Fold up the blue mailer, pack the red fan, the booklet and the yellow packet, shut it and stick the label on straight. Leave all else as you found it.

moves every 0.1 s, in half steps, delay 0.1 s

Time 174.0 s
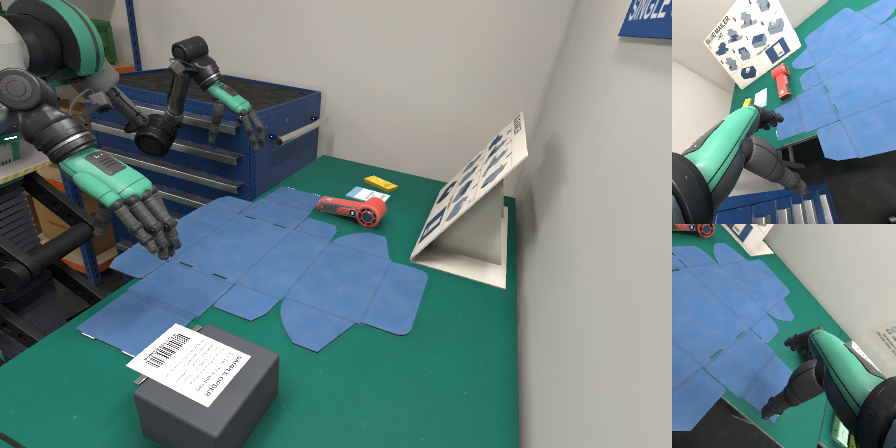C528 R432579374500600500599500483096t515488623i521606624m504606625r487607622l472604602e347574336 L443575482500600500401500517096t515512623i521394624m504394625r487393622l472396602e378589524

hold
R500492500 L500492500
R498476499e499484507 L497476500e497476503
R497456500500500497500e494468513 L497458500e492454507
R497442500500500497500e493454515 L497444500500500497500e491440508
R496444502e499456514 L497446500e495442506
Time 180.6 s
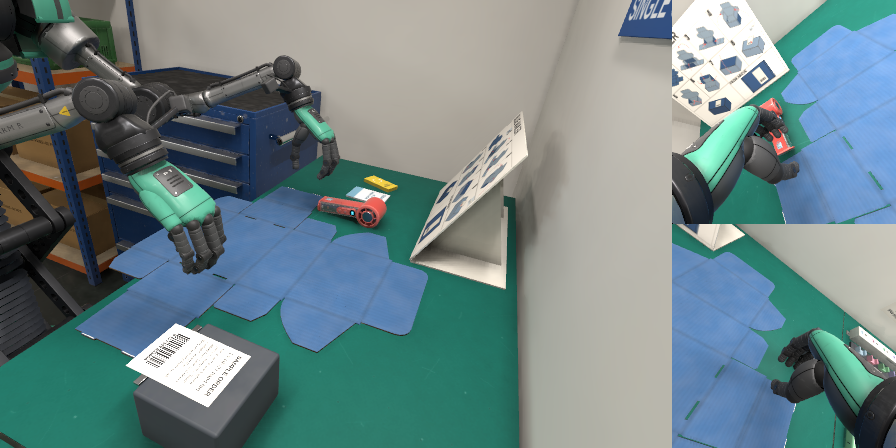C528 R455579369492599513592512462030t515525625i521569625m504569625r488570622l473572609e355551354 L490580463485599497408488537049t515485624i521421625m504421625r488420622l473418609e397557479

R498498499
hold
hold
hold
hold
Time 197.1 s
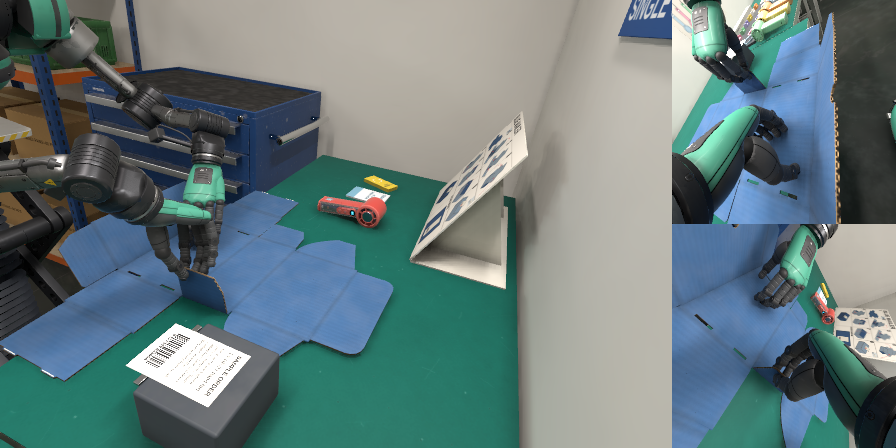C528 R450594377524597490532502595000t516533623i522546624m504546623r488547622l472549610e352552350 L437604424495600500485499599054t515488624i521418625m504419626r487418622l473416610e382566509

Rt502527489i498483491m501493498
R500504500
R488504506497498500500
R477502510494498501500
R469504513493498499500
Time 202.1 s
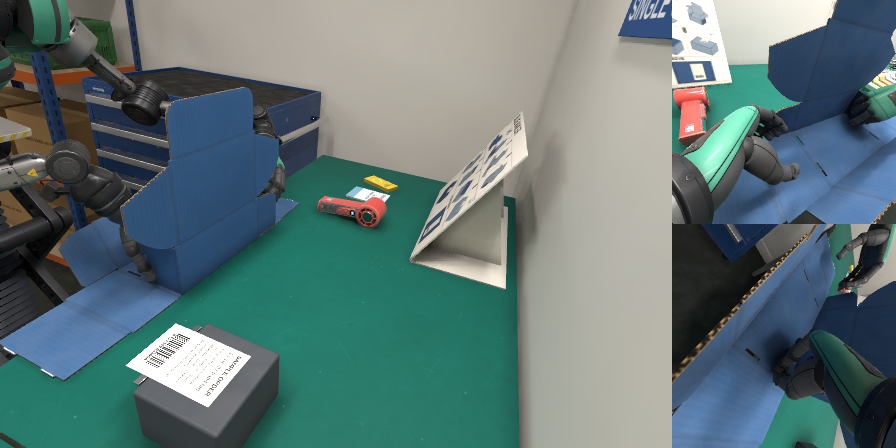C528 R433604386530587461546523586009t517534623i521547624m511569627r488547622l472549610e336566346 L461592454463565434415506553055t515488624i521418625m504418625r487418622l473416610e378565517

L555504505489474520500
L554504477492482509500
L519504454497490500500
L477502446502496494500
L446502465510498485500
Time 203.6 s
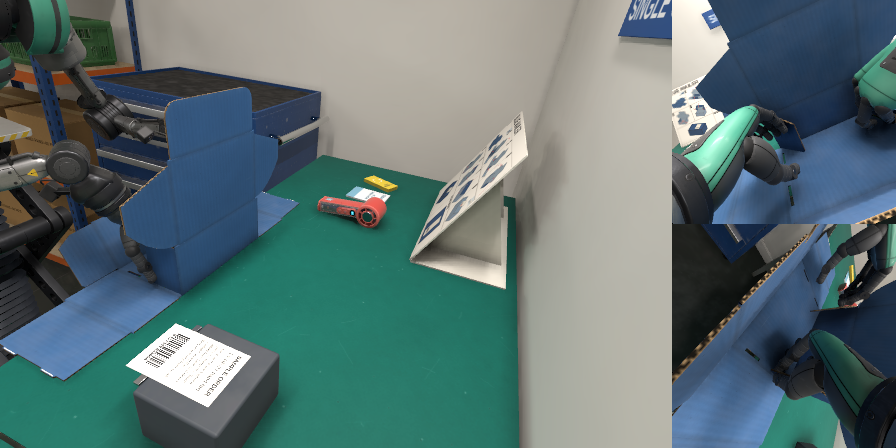C528 R433604386530587461546523586008t517534623i521547624m511569627r488547622l472549610e336566347 L449594429531585457419547535053t515488624i520420625m504418625r487418622l473416610e350579511

L518506465511492480500
L515506478507496488500i500499499
L509504489504498495500i500499499
hold
Lm500496500
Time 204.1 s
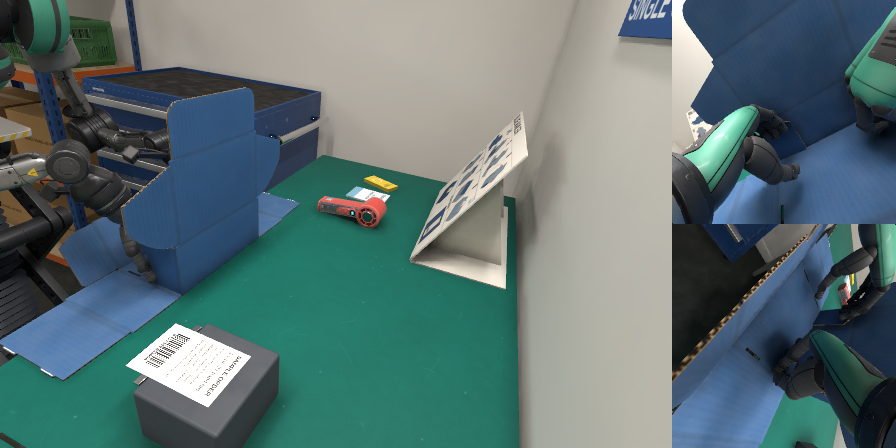C528 R433604386530587461546523586009t517534623i521547624m511569627r488547622l472549610e336566346 L452594425542583463423554534053t515488624i521418625m504421625r487418622l473416610e348583502

L503504503499502504500t500502500i500498500m500494500r500498500l500498500
L493504531491508511500t500508500i500492500m501487500r500493500l500494499
L489504565482514516500t500510500i500490500m501483500r500490500l500492498
L505504593483514515500m501485499
L526500608487510510500m500495500l500496499
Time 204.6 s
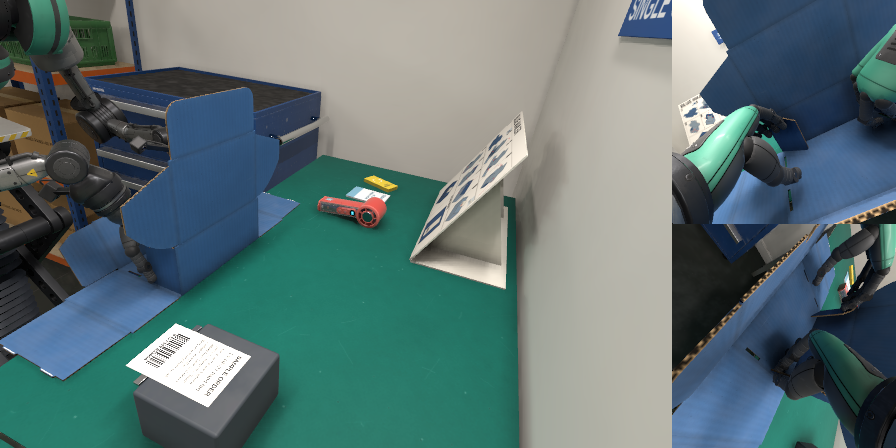C528 R433604386530587461546523586009t517534623i521547624m511569627r488547622l472549610e336566346 L449594435532582453421551535074t515496624i521409625m505405625r487409622l473408608e350575519

R499524494494500508500 L530468601490504502500m499503500
R499524494491502508500 L515440589494502498500
R499524494491502508500 L494458587497500495500
L479496591499500494500m500502500
L459526567500500497500
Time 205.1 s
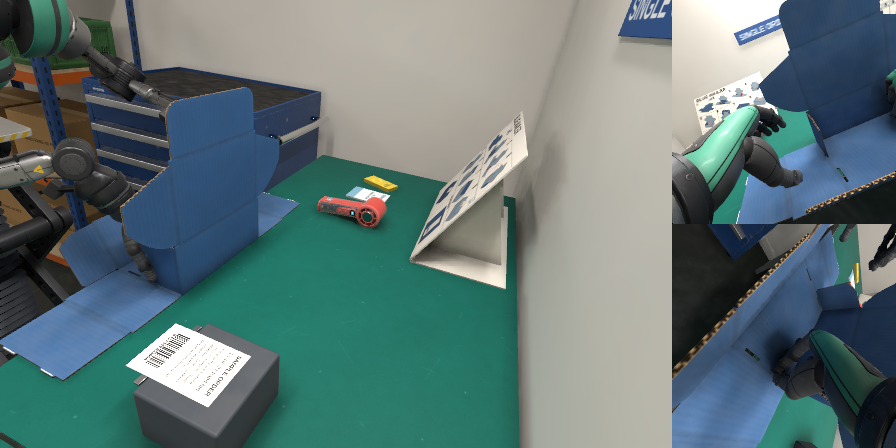C528 R433604387529586458546526585009t517534623i521547625m511568627r488547622l472549610e337565347 L450586459533579448423555534075t515498624i521408625m504407625r487407622l473406607e351551544

L447534531
L454526481
L477510443
L512494440e494576447
L536488462e526544464
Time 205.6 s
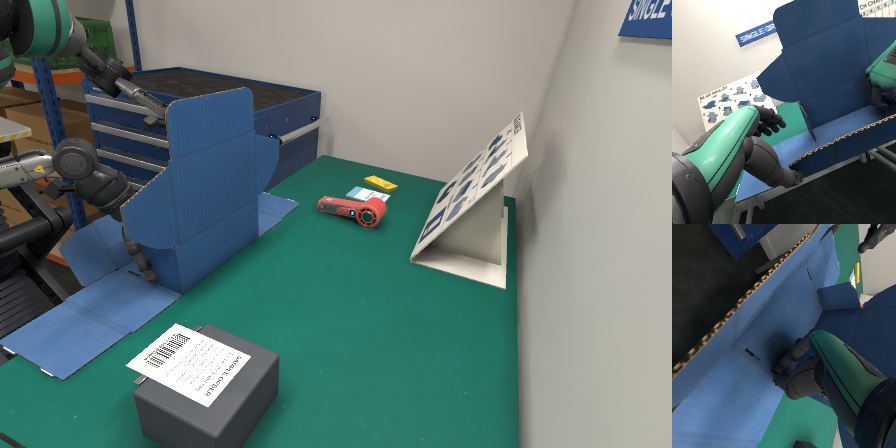C528 R433604387529586458546526585009t517534623i521547625m511569627r488547622l472549610e337565347 L442590455533579448424555534075t515498624i521408625m504408625r487407622l473406607e342558540

L547488474e542522477
L547492474499502502500e543518478
L542490467t501498501e543518475
L534492458497504503500e540516476
L519492451495508506500
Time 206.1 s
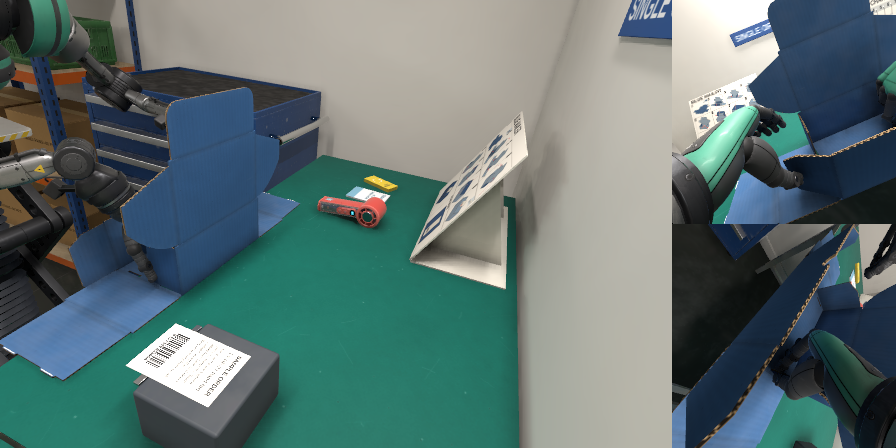C528 R433604387529586458546527585009t517534623i521547625m511568627r488547622l472549610e337565347 L452587448531579447424554535078t515501624i521408625m504408625r487407622l473406607e353563534

L506490448495512509500t501495501
L492492453496516512500
L482494455496516515500t502495500
L476498460498516519500t502496500
L470500463499516520500
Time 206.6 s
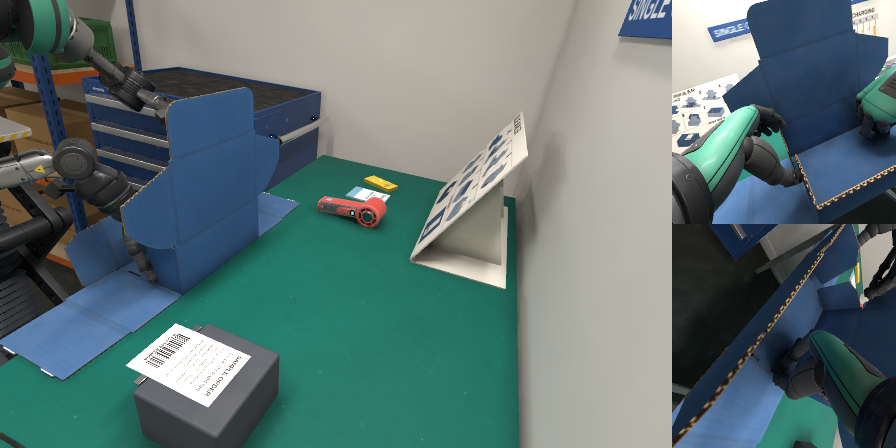C528 R433604387529586458546527585008t517534623i521547625m511568627r488547622l472549610e337565347 L449585436515579441423547544073t514497624i521408625m504408625r487407622l473406607e363560533

L468506469499514520500
L472508477500510516500
L493500505501498498500t502500500
L518490535501486480500t502501500
L523490552501478473500t502502500
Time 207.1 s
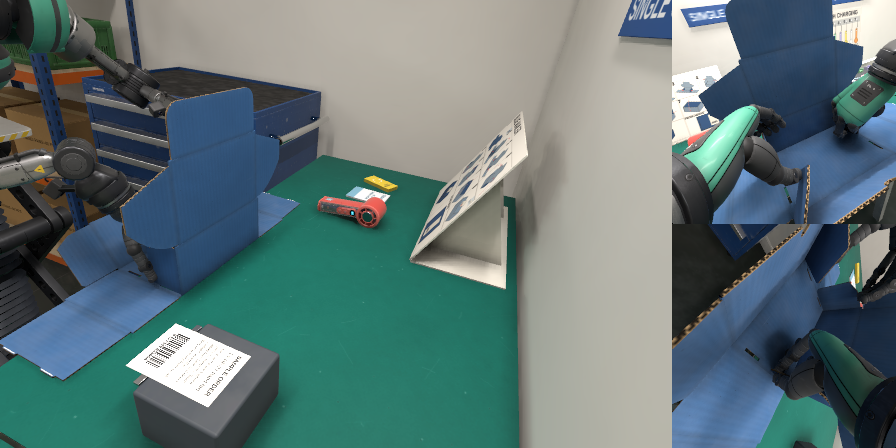C528 R433604387529586458546526585008t517534623i521547625m511568627r488547622l472549610e337565347 L444585435511580441423544546072t516495624i521408625m504408625r487407622l473406607e363558535

L517494552501478473500t501503500
L507500552501480473500
L500504551501482473500t500502500
L494506552501482473500t499501500
L494506549503484474500
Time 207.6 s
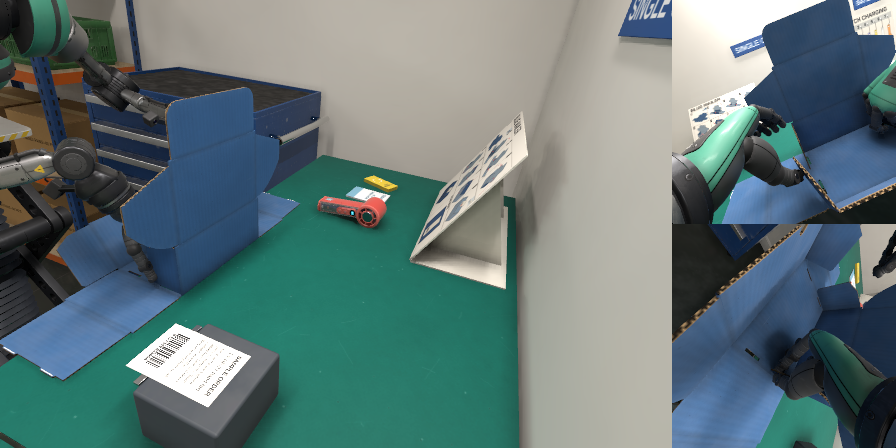C528 R433604387529586458546526585008t517534623i521547625m511568627r488547622l472549610e337565347 L447584449540574446429562533074t516498625i521408625m504408625r487407622l473406607e345563535

L498506532503490484500
hold
hold
hold
hold
hold
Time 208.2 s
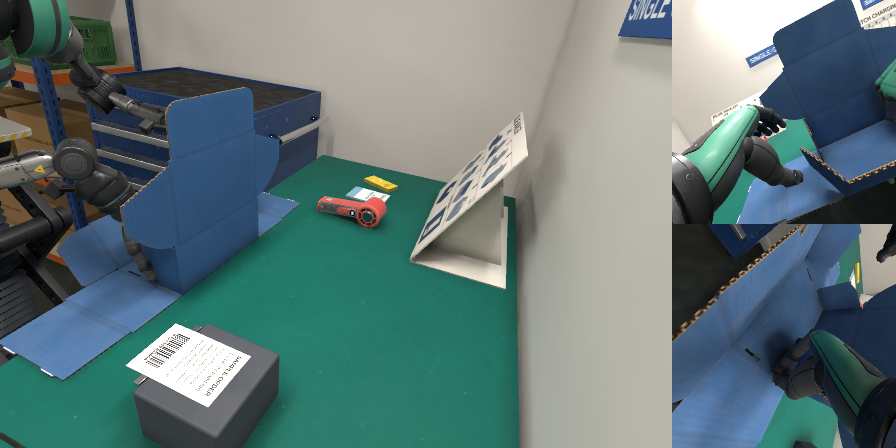C528 R433604387529586458546526585008t517534623i521547625m511568627r488547622l472549610e337565347 L447584453547571448432567530075t515498625i521408625m504408625r487407622l473406607e340564534

L504502498
hold
hold
L504502498
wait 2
L477534522501500498500t500505500i500495500m500494500r500495500l499496498
R498522493495500506500 L451566545500498497500t500511500i500492501m500489501r500489500l499492496
R498522493492500507500 L435582555500498497500t500513498i500488499m500486500l499490495
L435582555500500497500m500491500r500493500
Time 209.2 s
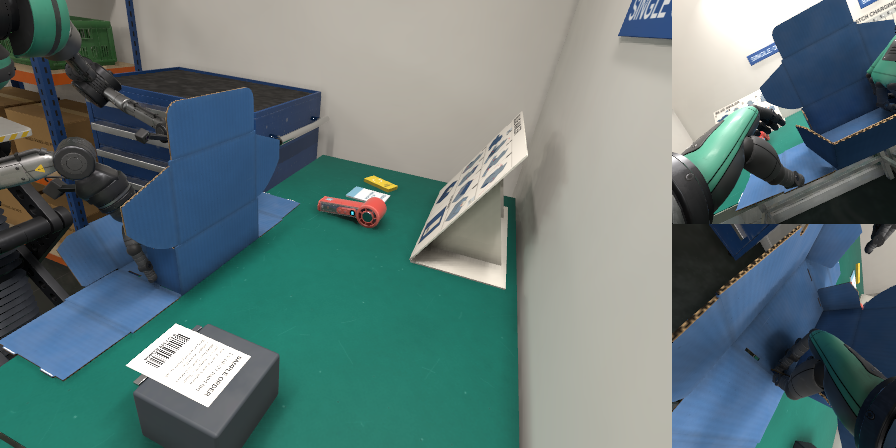C528 R433604387528585457545528585009t517534623i521547625m511568627r488547622l472549610e338565348 L439594460549570449433568530094t515508624i521399626m504398626r487398622l472401605e333559539

R498522493494502508500 L436582554500500497500i500495499r500495500
R498522493494502508500 L440584552t500502500
L457584540500500497500
L479582527501500496500
L497582513501498496500
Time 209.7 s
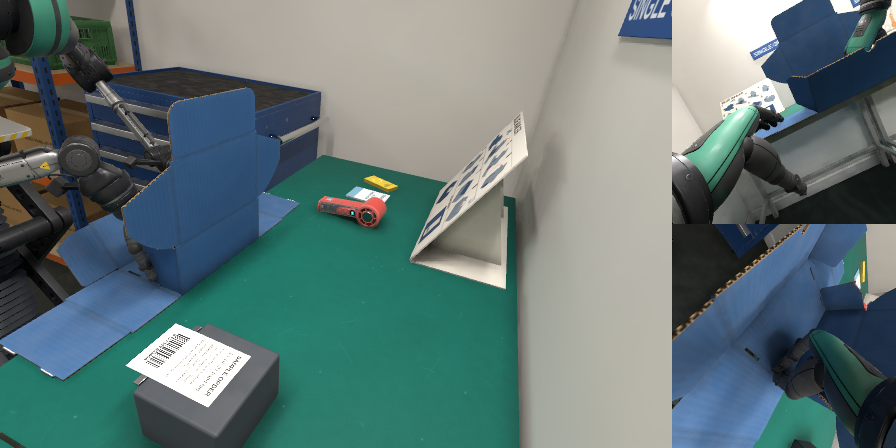C528 R433604387527585455545530584009t517534623i521547625m511569627r488547622l472549610e338564348 L426615472552568449436571529096t515513623i521394624m504394625r487393622l472396602e329554542

L508578506500498497500
L528550494500500497500
R498524493495502506500 L544520484
L552504477501500498500
L550494479498500499500
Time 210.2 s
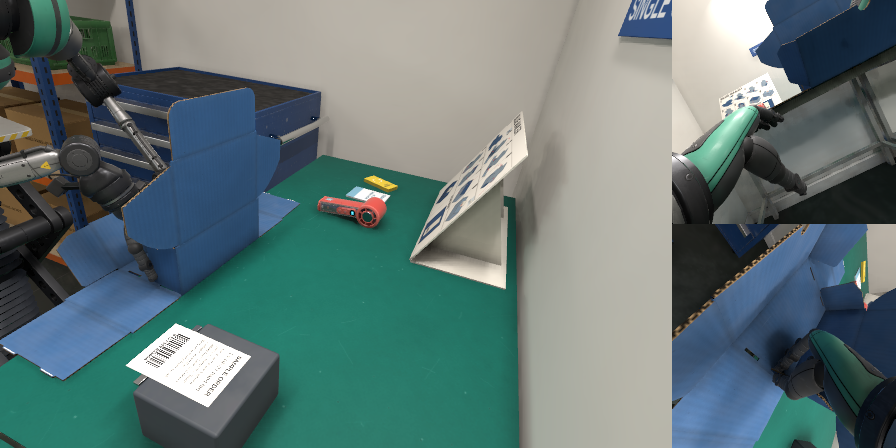C528 R433604387527585454545531584009t517534623i521547625m511568626r488547622l472549610e339564348 L434626470555566449438573528096t515512623i521394624m504394625r487393622l472396602e337562536

L536462488496504502500
L519428502493508505500
L513410516494510508500
L518406519494508511500
L513406500497506507500m500498499
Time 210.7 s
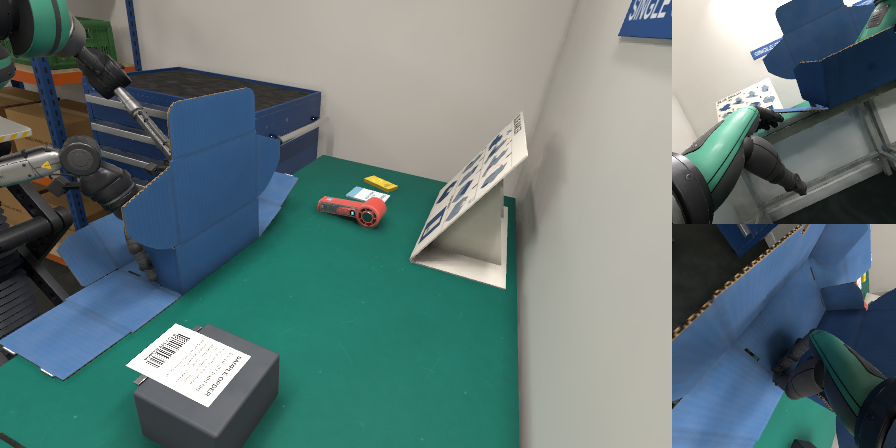C528 R433604387527585454545531584009t517534623i521547625m511568626r488547622l472549610e339564348 L439609471548566443436571528096t515512623i521395624m504395626r487393622l472396602e342552545

L500410474499504507500
L492418453504500511500i500498499m500499500
L488424439507498516500
L488434426514496521500i500497499
L485444416521494522500
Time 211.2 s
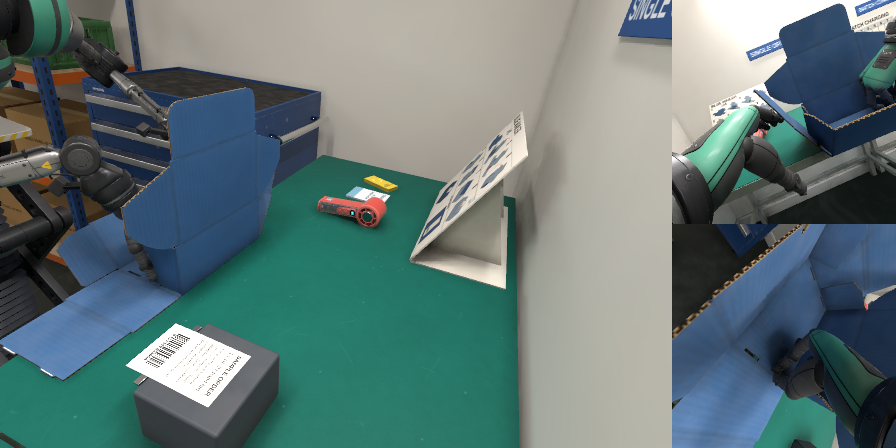C528 R433604387527585454545531584009t517534623i521547625m511568626r488547622l472549610e339564348 L436588459539574446428561532096t515512623i521395624m504393625r487393622l472396602e335552544

L477458417529488515500
L472470426532484505500e471602389
L486480440528484497500i501499500
L504488454522488495500
L520498465514494496500i502499500
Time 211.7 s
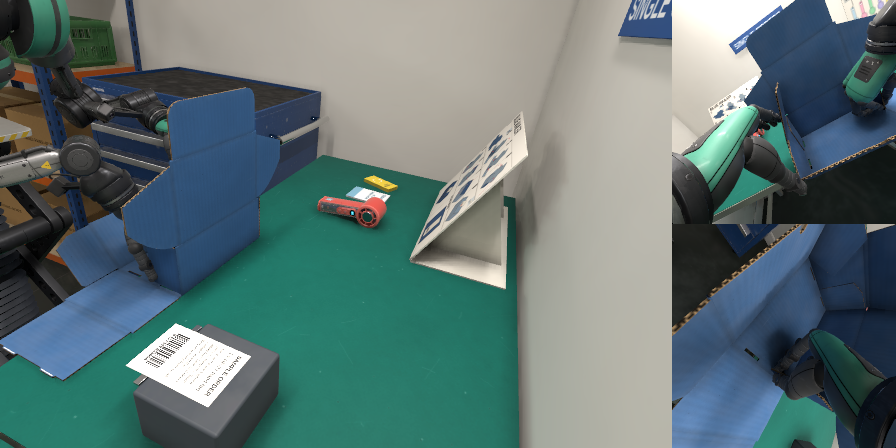C528 R433604387527585454545531584009t517534623i521547625m511568626r488547622l472549610e339564348 L432581444542586470421550535096t515513623i519394624m504393625r487393622l472396602e330575520

L529504470507498498500i503499500
L534508474503500500500
L534508476503500500500t500498501i503500500
L536508478
L533508478503500500500i503500500
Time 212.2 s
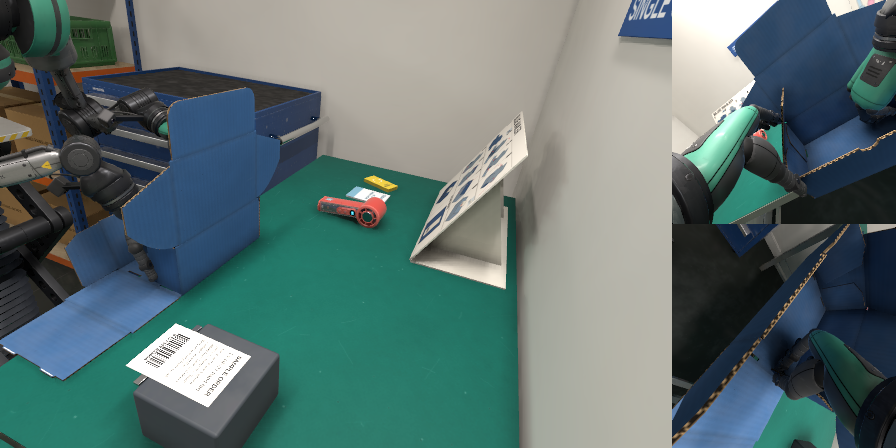C528 R433604387527585454545531584009t517534623i521547625m511568626r488547622l472549610e339564348 L439580439544586474421551535096t515513623i521395624m504393625r487393622l472396602e339580512

L523508485
L512508492t500497501
L505508497
Lt501496502
L502510494502502501500t501495502
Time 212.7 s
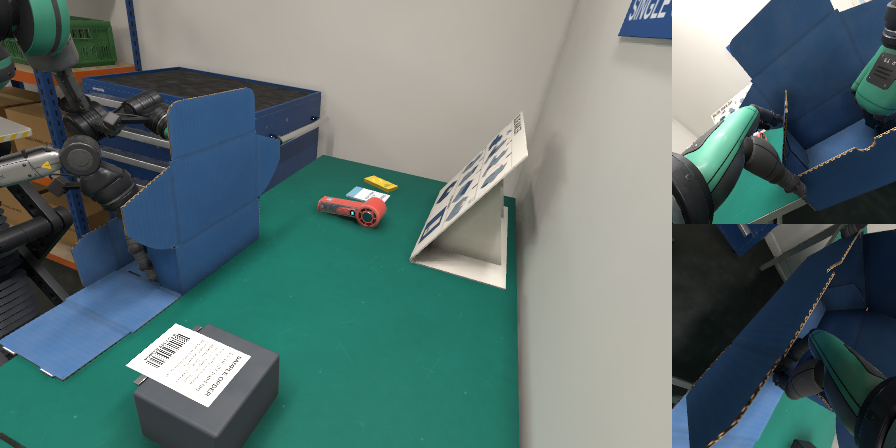C528 R433604387527585454545531584009t517534623i521547625m511568626r488547622l472549610e339564348 L442580437544586475421551535096t514514622i522396625m504393625r487393622l472396602e341581510

R496522492494500508500 L499520482507506501500i501497499
R498522493491500508500 L494528469512510502500
R498522493491502508500 L496534463512512510500t502495502i501497499
L499532466513510518500
L501530470516508528500
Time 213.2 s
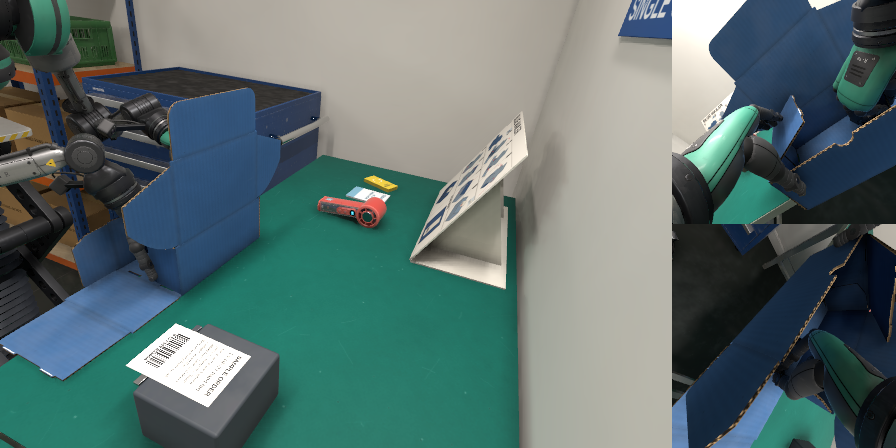C528 R433604387526584452545534583009t517534623i521548625m511568626r488547622l472549610e340564349 L440585431538590479421543543096t515512623i521392623m504393625r487393622l472396602e346581508

L500530474518504532500
L499528482520502529500t502497501i500502501
L497526488521504525500i499502501m501502501
L495526493522504520500t501499500
L495524496522504515500t500501500
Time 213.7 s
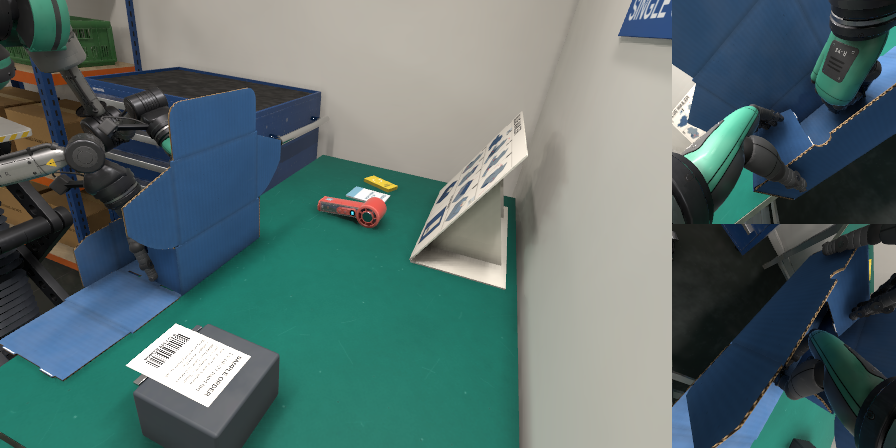C528 R433604387526584452545533583009t517534623i521548625m511568626r488547622l472549610e340564349 L438591428517598494416518551096t516508624i522394624m504393626r487390621l472396602e359581501

L498518499514502511500t499503499r501504501
Lt499503499r500505501
Lm500500499r500506501
Lr500507502
hold
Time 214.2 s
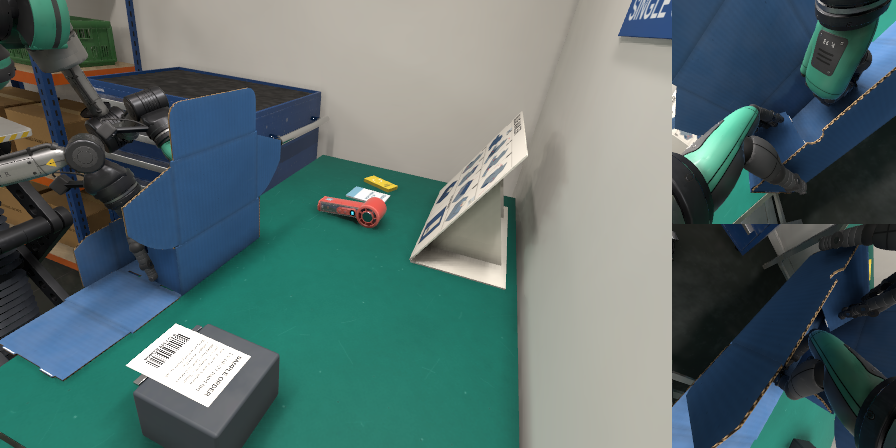C528 R433604387526584452545533583009t517534623i521548625m511568626r488547622l472549610e340564349 L437592428513599500416511553096t516512623i521395625m504394625r488390620l472396602e361580500

Lr499507502
L502506507506506505500t499491501i500505501m500505500r499509501l500503502
L501500521518522512500t499490501m500506500r499508501
L502494532526538518500i500504500m500506500r499507501l500504502
L504492537528546523500t500494500i500499499m500506500r499507501l500504502
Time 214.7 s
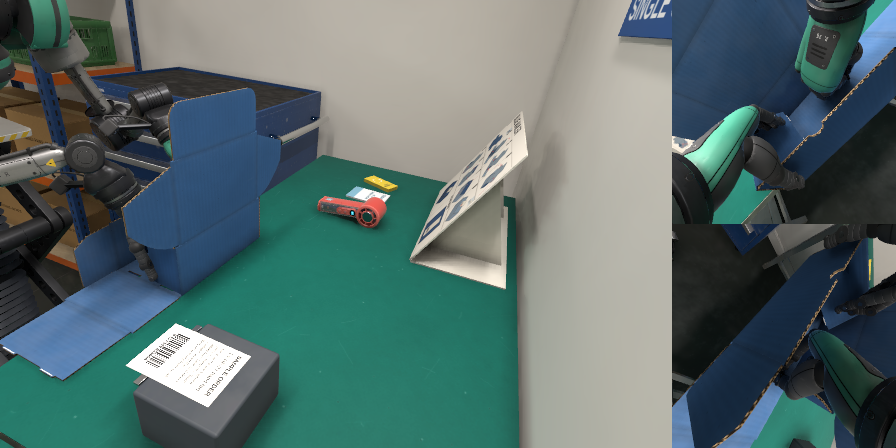C528 R433604387526584452545533583009t517534623i521548625m511568626r488547622l472549610e340564349 L437591431508599509425500566085t515502624i521404627m504399625r489395621l472399604e367577502

L508494535522550520500t500494500m500506500
L515498533509556515500t500493500i500496498m500506500r499507501l500501500
L520502529497562510500t500493500i500496498m500506500r499507501l500501500
L523506526492562509500t500493500i500496498m500506500r499507501
L525510520494558511500t500498500i500491497m500505500r500507501l500503502
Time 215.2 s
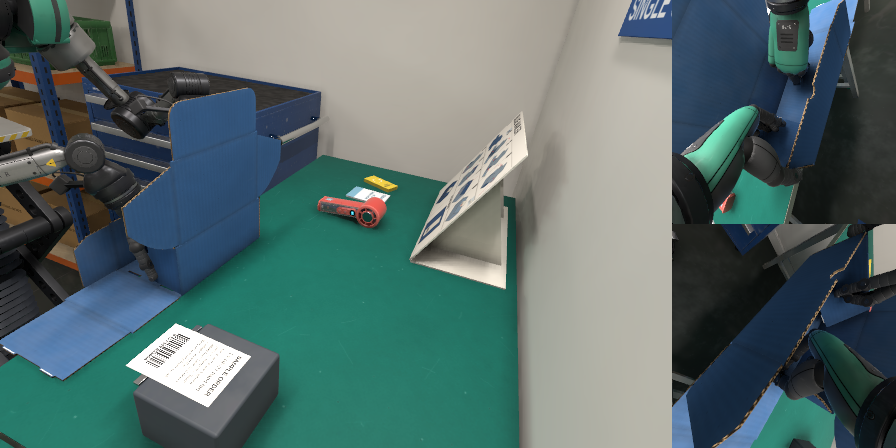C528 R433604387526584452545533583009t517534623i521548625m511568626r488547622l472549610e340564349 L439590438504599513468489594072t515493624i521405627m504407625r488401621l472402605e376570508

L527512514496556512500m500505500r500506500l501508504
L527514508498552512500t500496500i500494498m500501500r500501500l501503502
L525516507501550508500t500491500i500499500m500500501r500501500
L523518503501550506500i500499500r500501500
L520518501497548503500t500495500r500501500
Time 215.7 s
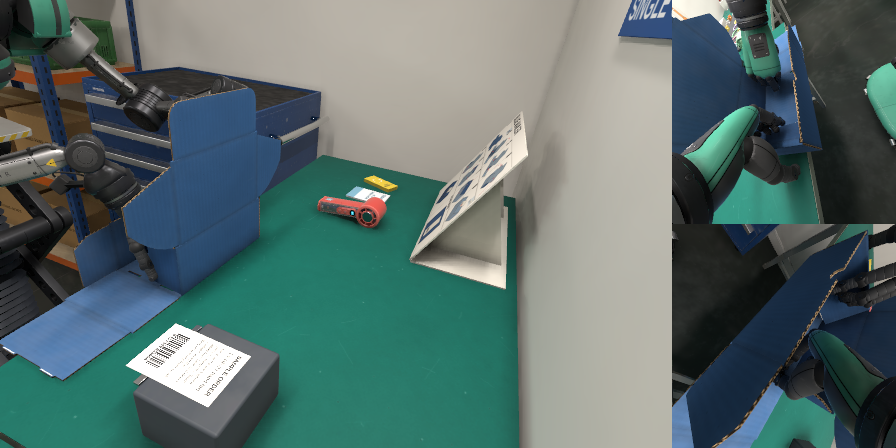C528 R433604387526584452545534583009t517534623i521548625m511568626r488547622l472549610e340564349 L445592440502599510516490598066t515486624i521401626m505408625r488406622l473407608e386564504

L518518497497542500500t500497500i500501500m499504500r500501500l499501500
L515516494496528492500t500497500r500501500
L513514493496514486500i500502500m500504500
L512516492493504484500t500497500i500501500m500504500r500501500l499499500
L512516489493500484500i500502500m500504500r500501500
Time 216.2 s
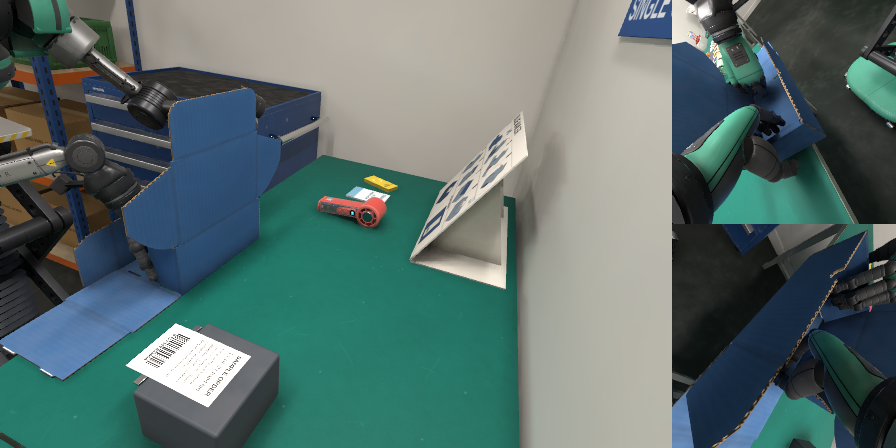C528 R433604387526584452545533583009t517534623i521548625m511568626r488547622l472549610e340564349 L448596438511599504537492592060t515482624i521403626m504411625r488407621l473411609e388563502

L512514489492500481500t500498500m500504500r500501500l500499500
L512514489492500481500t500498500i500502500m500504500r500501500
L512514489492500481500m500504500r500501500l500501500
L512516489492500481500t500498500i500501500r500501500l500501500
L512516489492498481500i500501500m500503500r500501500l500502500
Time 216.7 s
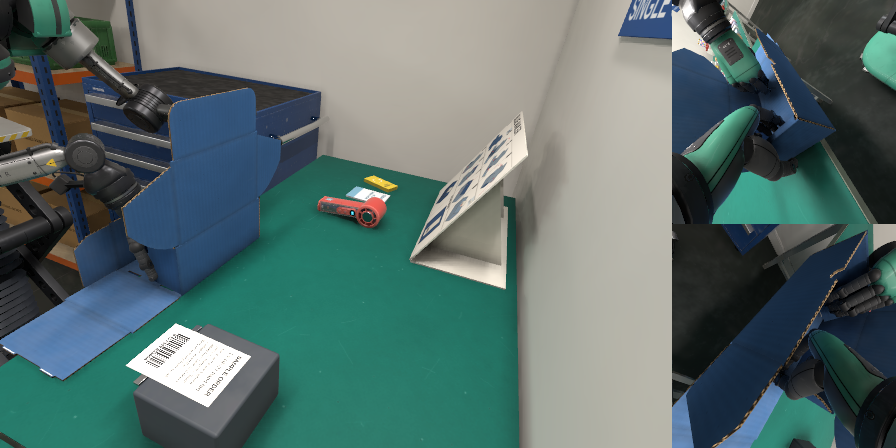C528 R433604387526584452545533583009t517534623i521548625m511568626r488547622l472549610e340564349 L451599435528596497536493593054t515479624i521406627m504414625r488408621l473411609e384566504

L509514489493500484500t500498499i500502499m500503500r500501500
L506510492493500489500r500501500
L505508497495502496500t500498500m500503500r500501500l500501500
L506508499497502500500r500501500
L504506498496502502500t500498500i500501500m499504500r500501500
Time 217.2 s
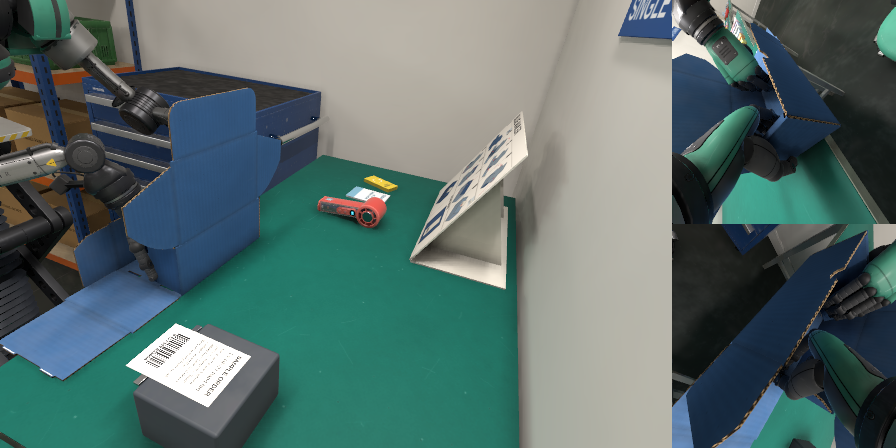C528 R433604387526584452545534583009t517534623i521548625m511568626r488547622l472549610e340564349 L453600434535593491536495593050t516477624i521408626m505416625r488410621l473413609e381568506

L503506500496500502500t500497500i500502501r500501500l499502500
L503504500496500502500i500503501m500504500r500501500
L504504501496500502500t500496499i500503500r500502500l500502500
L504502501496502502500m500504499l500501500
L503502503496502502500t500496499i500502499l500501500
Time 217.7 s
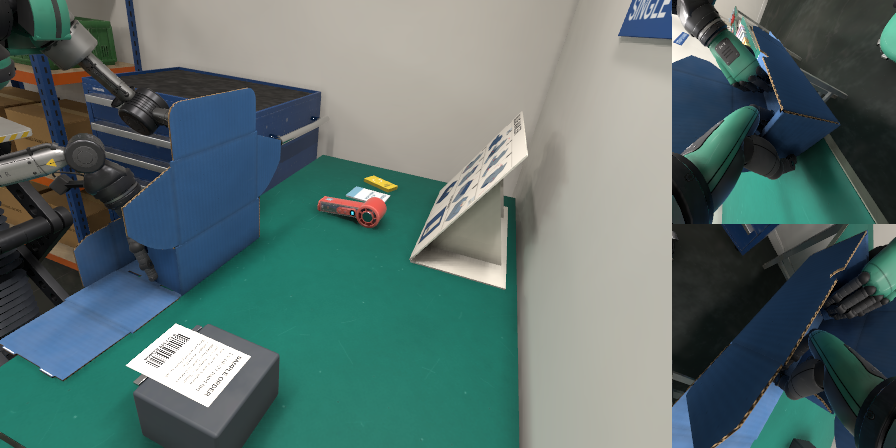C528 R433604387526584452545533583009t517534623i521548625m511568626r488547622l472549610e340564349 L453601434534593487537500593043t516473623i521412626m504418625r488411621l473416609e381568506

Lt500496500i500502500m500505500r500502500l500502500
L503502503497500503500t500495499i500503500m500505500
L504502501497502503500t500494499i500504500m500506500r500502500l500502500
Lt501493498i500505500m500507499r500502500l500502500
L503502500t501492498i500505500m500507499r500502500l500502500
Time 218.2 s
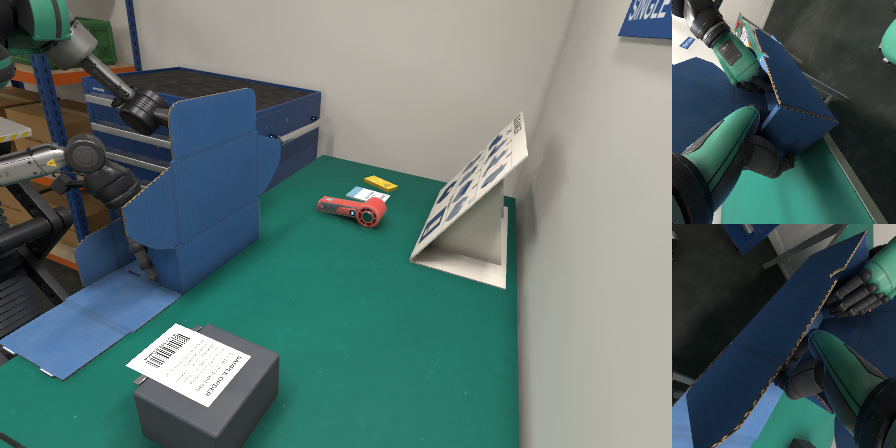C528 R433604387526584452545534583009t517534623i521548625m511568626r488547622l472549610e340564349 L453601434532593484539502592035t516470623i520416626m504422625r488414621l473419609e381568506

L502502501t501490498i500505500m500507499r500502500l500503500
Lt501489498i500505500m500507499r500502500l500503500
L503502500t501488497i500505500m500507499r500503500l500503500
Lt501486496i500505499m500508498l500503500
L503502500t501485495i500505499m500510498r500503500l500504500
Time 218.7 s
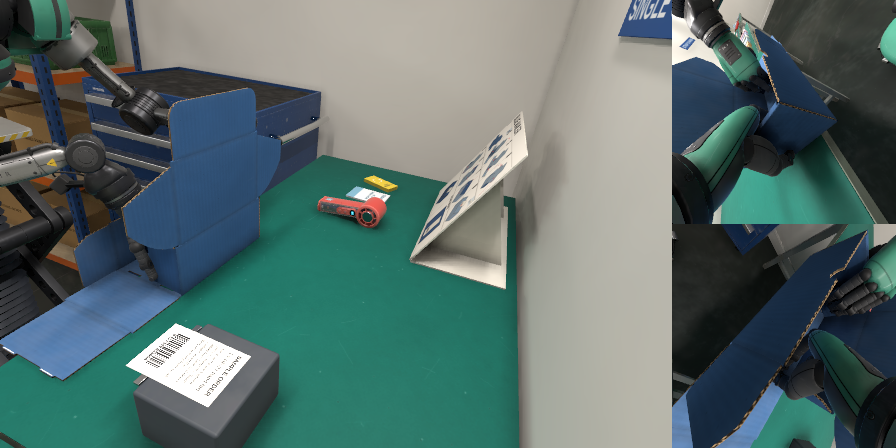C528 R433604387526584452545534583009t517534623i521548625m511568626r488547622l472549610e340564349 L453601435532593484539502592027t516466623i520423626m504425625r488417621l473423609e381568506

L503502500500498500500t501484495i500506499r500503500
Lt502483494i500506499m500511498r500503500
L501502498t502482493i500506499r500503500l500501500
L503502500t502481493i500506499m501511497r500503500l500501500
Lt502480492i500507499m501512497r500503500
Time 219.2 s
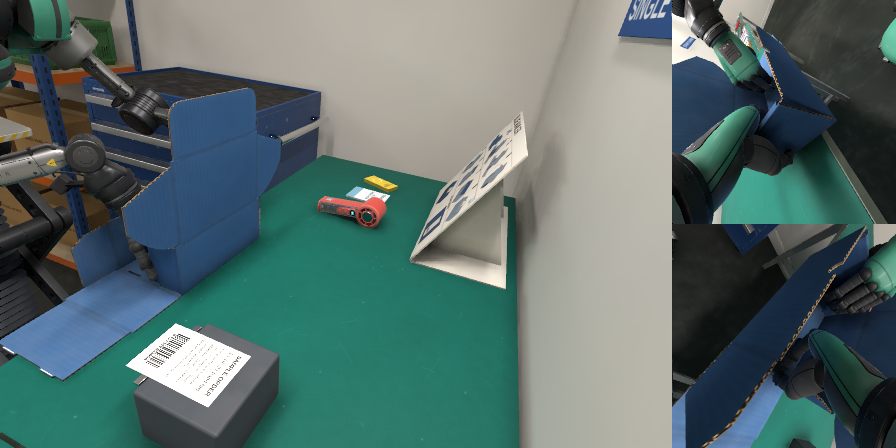C528 R433604387526584452545534583009t517534623i521548625m511568626r488547622l472549610e340564349 L453601435532593484538502592024t515465623i520425625m504426626r488422621l473426609e381568506

L503502500t502479492r500503500
L503502503503500500500t502478491i500509498m500513496r500504500l500501500
hold
Lt503477490i500510498m500514496r500504499
Lt502483493i500506499m500512497l500501500
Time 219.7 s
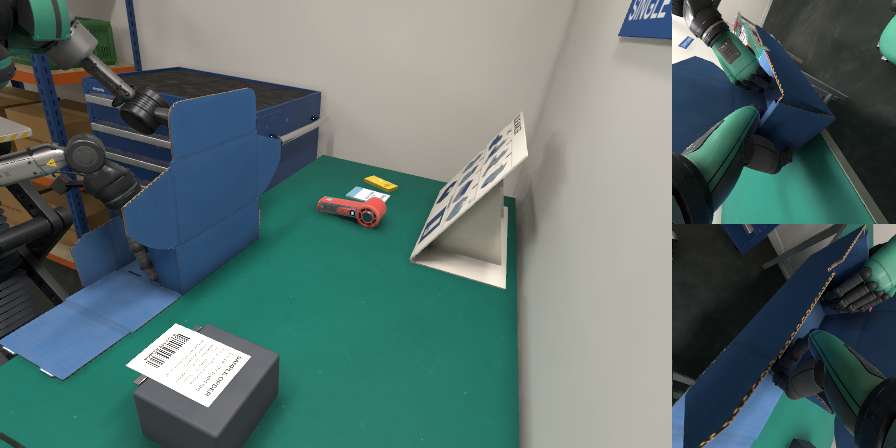C528 R433604387526584452545534583009t517534623i521548625m511568626r488547622l472549610e340564349 L454601436533593485538501592019t516462622i521427624m504428625r488427621l473427609e381568506

L501502498t501485494
Lt502483493i500505499r500502500
Lt502480491i500507499m501512496
Lt503478490r500502500
Lt503477490i500508499m501513496r500502500
Lr500502500l500501500
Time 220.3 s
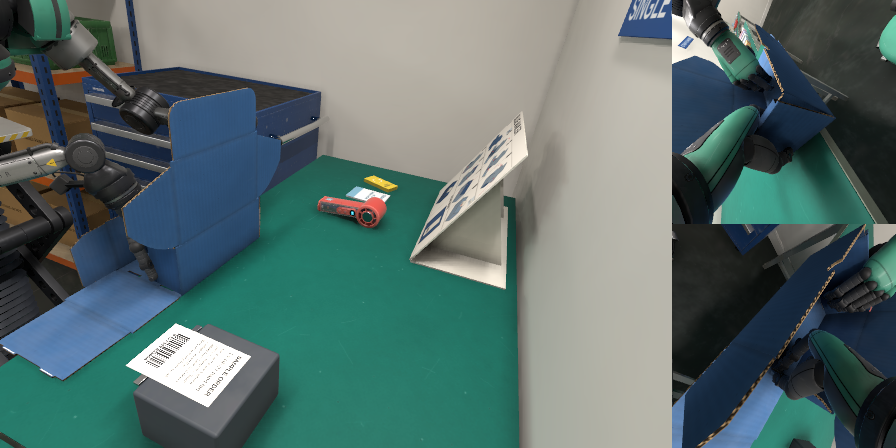C528 R433604387526584452545534583009t517534623i521548625m511568626r488547622l472549610e340564349 L454601436533593485538501592017t516461622i521428624m504429625r488429621l473428609e381568506

L501502498503498500500r500502500l500502500
L501502498507496498500t502477490i500507499m500512497r500503500
L501504498507496498500
L503504500506498499500i500507498m500513496l500501500
L503504500
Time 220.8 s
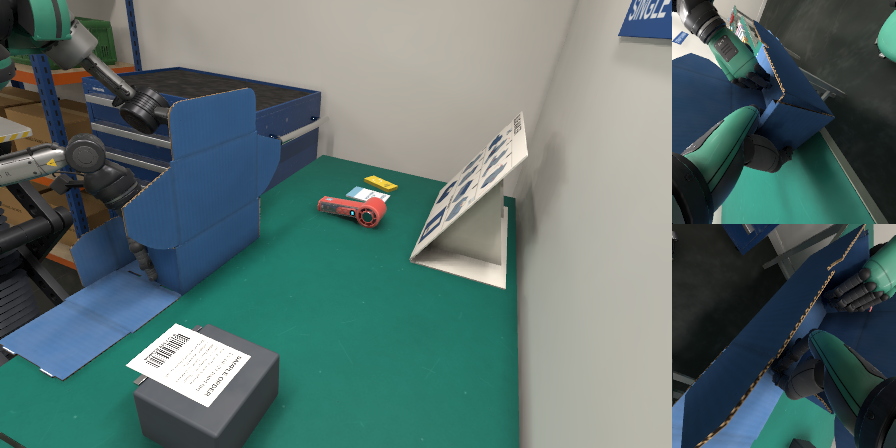C528 R433604387526584452545534583009t517534623i521548625m511568626r488547622l472549610e340564349 L454601436534593489537498593013t515459622i521431625m504431625r488431621l473430609e381567507

Lt503477489i500507498m501513496r500503499l500502500
hold
hold
L501502498
L502502501
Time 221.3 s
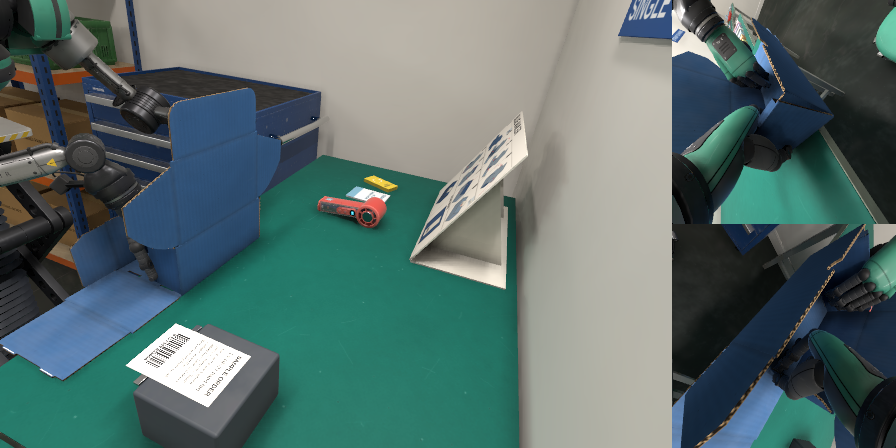C528 R433604387526584452545534583009t517534623i521548625m511568626r488547622l472549610e340564349 L454601437534593490537497593009t516457622i521433624m504434625r488433620l473431609e381567507

L503504503
L503504503
Lt502480491m500511497r500503500l499501500
hold
L502502501500500500500m500512496
Lt502480490i500505499r500504499l500501500
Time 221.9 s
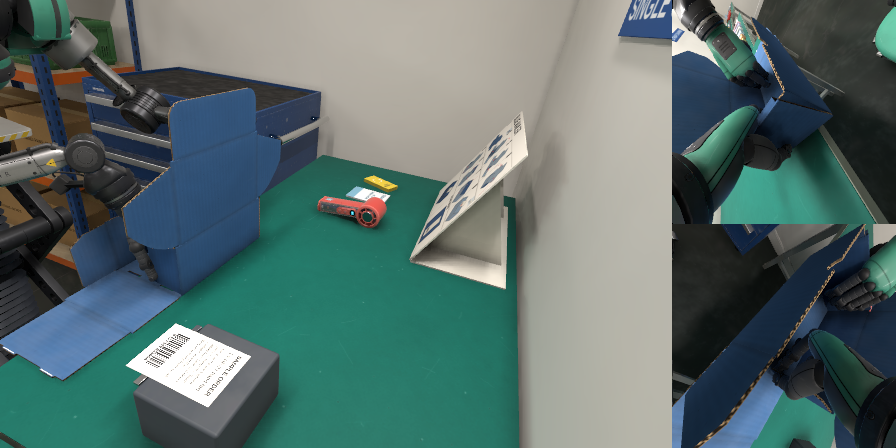C528 R433604387526584452545534583009t517534623i521548625m511568626r488547622l472549610e340564349 L454601437534593490537496593006t516456622i521434624m504434625r488433621l472432609e381567507

Lm501513495l500502500
Lr500504499
Lt503480490
Lm500512496
L503502503r500504499
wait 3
L505504504
hold
hold
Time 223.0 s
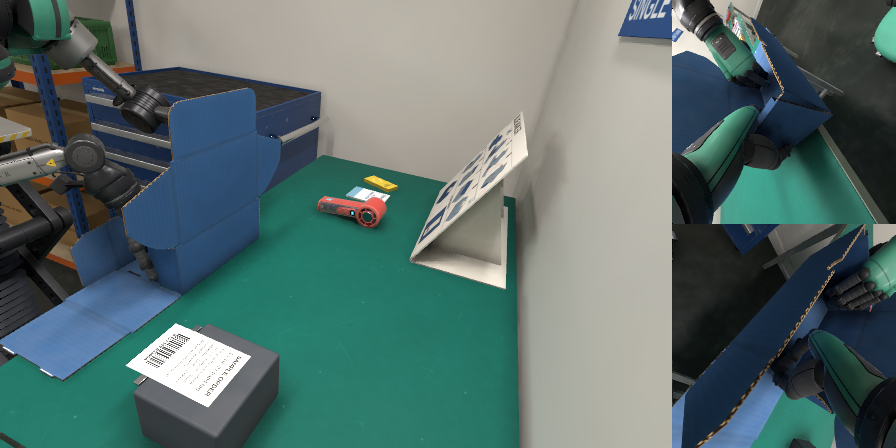C528 R433604387526584452545533583009t517534623i521548625m511568626r488547622l472549610e340564349 L454601437534593490537496593004t515455622i521435623m504435625r487435621l472434609e381567507

hold
Rt502516494i499489495m502505501 L503514503501498498500t502485494i500500501m500511496
R496522492492502507500 L503526503t501489496i500498501m500510496
R498522493491500508500 L502536501503498500500t501492497i500497501m500509497r501503499
L502544501504498501500i500499500m501506499r500500501e488512493
R498520493494502508500m503505501 L502544504t502492497
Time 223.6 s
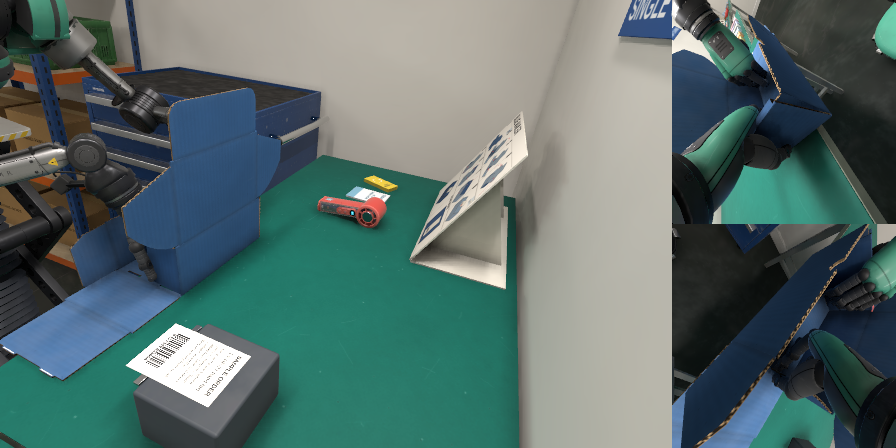C528 R433604387525583450544536582010t518533623i522548625m511569625r488547622l472549610e341563350 L454602437536593492535494593007t514456622i521433625m504436625r488435621l472434609e381567506

R498520493495502506500t500510497i498493497 L502540504503500500500t502493498i500499500
Lt502494498m500505499r500501500
Lt502494498
Rt500509497i499494497m501504501 Lt502495498m500504499
R499516494t500504499i500497499m500502500 L503530503t501498499m500501499
R499512494t501500500i501500500m500501500 L503520503t501500500m501500500r500499500
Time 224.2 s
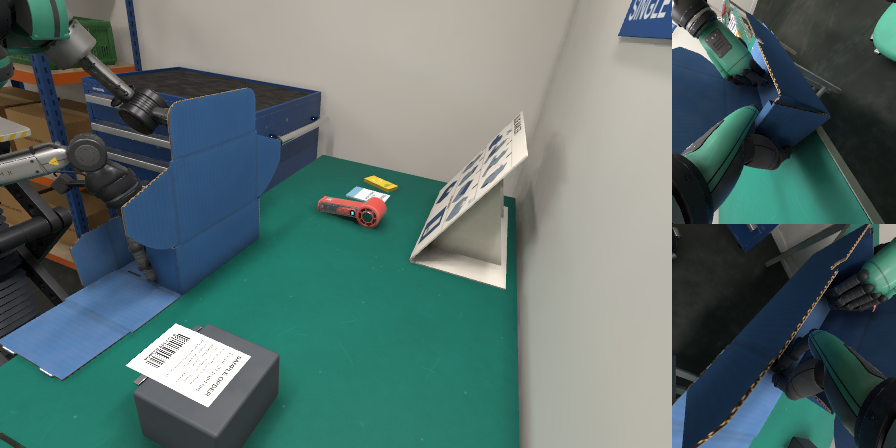C528 R433604387525583450545536582011t517533624i521548625m511569624r488547622l472549610e341563350 L454603437535593494535493593008t514458623i521432625m504436625r487435622l472434609e381568506

R499506494t501499500i501501500m501501501r500501500l500501500 L503510503t500501500i500499500m500499500r500498500l500499500
R501502496t501499500i500504501m501503501r500503500l500503500 L503500500498500499500t500501500i500498500m500498500r500497500l500497500
R501496496t500499499i500504500m502504501r500504500l500504500 L503490500t500502500i500497500m500497500r500497500
R498492499t500497500i500508501m501507501r500506500l500505500 L501480498i500499500r500499500l500499500
R494472513t498491500i501521499m499513501r500519502l499515500 L498460499499500504500i500502500r500502500
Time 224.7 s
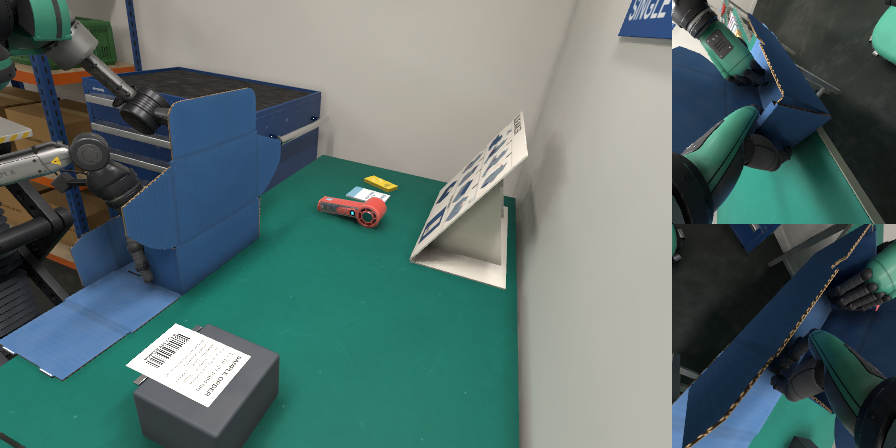C528 R433604386523583449544538581015t518529624i521548625m512570624r488550622l472552610e341563349 L454602437534594494535493593013t514460623i521430625m504433625r487432622l472432609e381567506

R485448534t497485500i501533498m496518501r500523501l500522500 L494442498503500512500t500504500i500503500m500501500
R481434549t496486500i500523499m494511501r500523500l500521500 L491432498506500518500i500504500m500502500
R478436549t497489500m495503500r500512498l501513500 L490432500508500519500t501503500i500504500
R480436548t498496500m496496500l501507499 L490432500508500519500i500504500
R479436545500502500500t500503500i500499500m498495500 L492436501508500519500i500503500
